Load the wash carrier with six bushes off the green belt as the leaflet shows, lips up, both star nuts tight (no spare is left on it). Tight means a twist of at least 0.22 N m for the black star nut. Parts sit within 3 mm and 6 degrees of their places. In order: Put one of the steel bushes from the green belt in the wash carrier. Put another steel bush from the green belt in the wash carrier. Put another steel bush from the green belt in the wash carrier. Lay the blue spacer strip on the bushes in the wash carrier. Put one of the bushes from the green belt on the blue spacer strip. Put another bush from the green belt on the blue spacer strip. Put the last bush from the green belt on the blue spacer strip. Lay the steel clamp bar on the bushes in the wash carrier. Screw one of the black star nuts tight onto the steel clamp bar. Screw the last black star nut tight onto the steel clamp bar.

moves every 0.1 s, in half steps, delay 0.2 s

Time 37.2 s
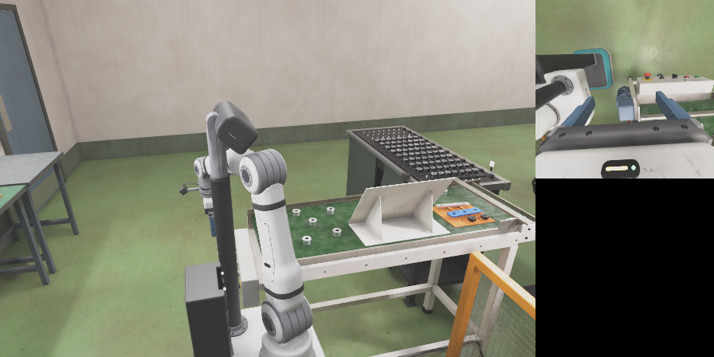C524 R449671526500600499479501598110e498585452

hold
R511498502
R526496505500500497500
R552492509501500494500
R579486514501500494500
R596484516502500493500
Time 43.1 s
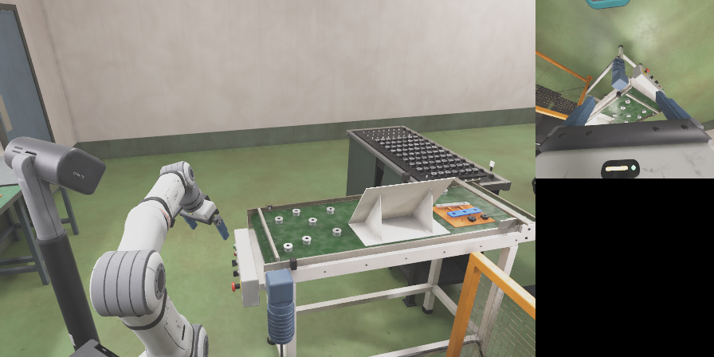C524 R453643470520592535413500549110e446593357

R509496486 B451477574
B456481577
B457478580
B456472568
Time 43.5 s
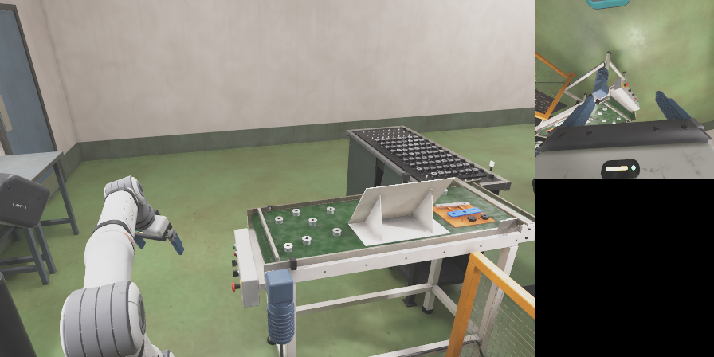C524 R424642450510591540403500525110e444594340

B460473571
B465475572
B464469559
R510498497 B465466554
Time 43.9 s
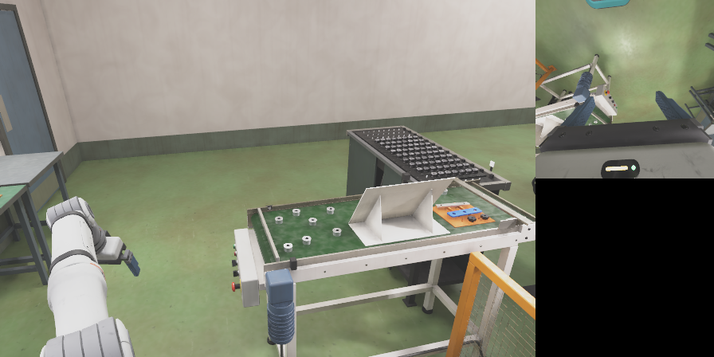C524 R399641426500591541400499501110e446594325

B472469554
B475468552
B475463536
B478463534
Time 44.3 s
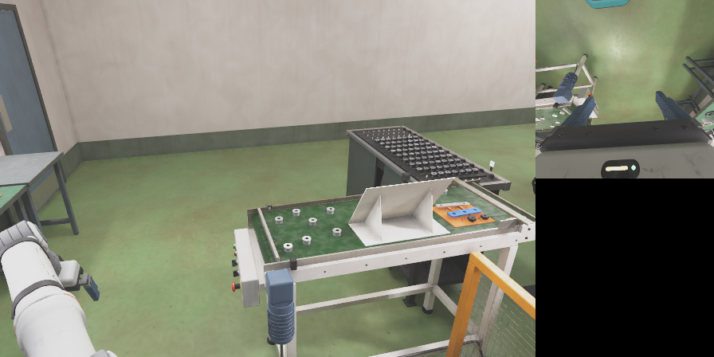C524 R383642403492591540402500481110e449594312

B483464533
R483506510 B483462523
R502502503 B484459513
R515496497 B487460510
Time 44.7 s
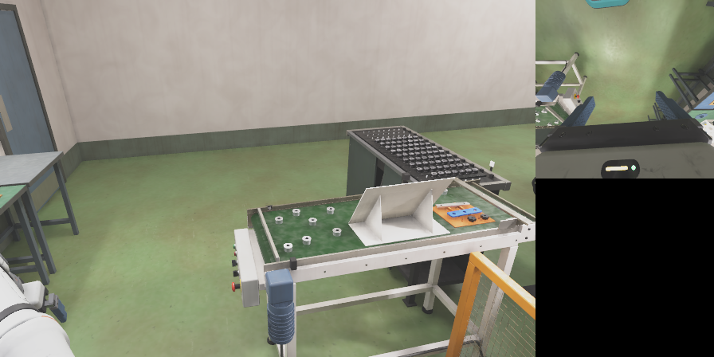C524 R374642387487591539405500468110e453594305

B490460503
hold
hold
hold
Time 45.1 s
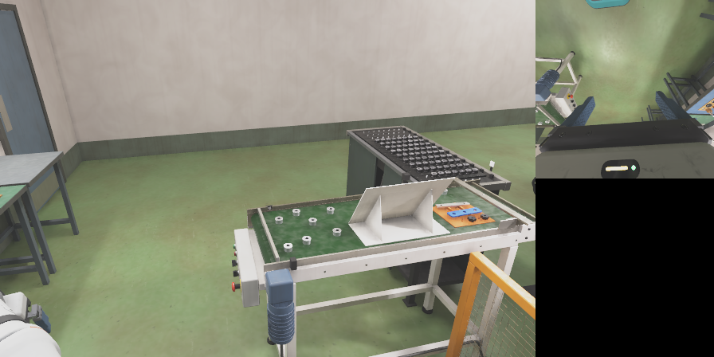C524 R371643380485591538407500463110e455594302

R497500500
hold
hold
hold
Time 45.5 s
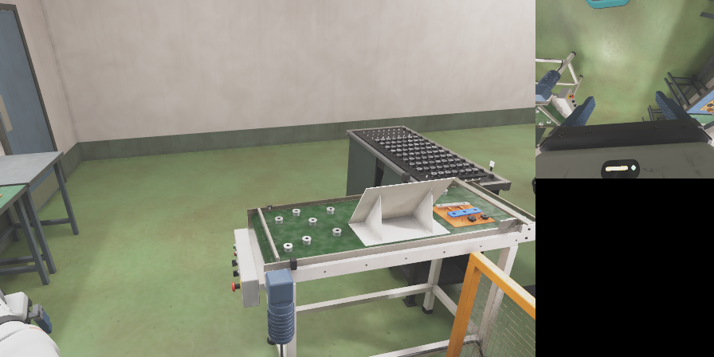C524 R373642380486591538407500464110e455594302

hold
hold
B500500500
B501500500
